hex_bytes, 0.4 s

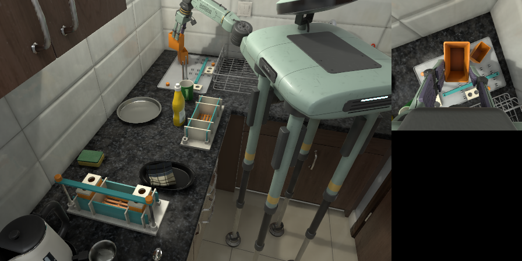R -101 661 1640, -27 94 21, 59 -1 81, 51. Base. Camera 907, 0 65 76, 100 0 0

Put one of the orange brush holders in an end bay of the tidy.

69B6973F986771D7AC9B4800800800
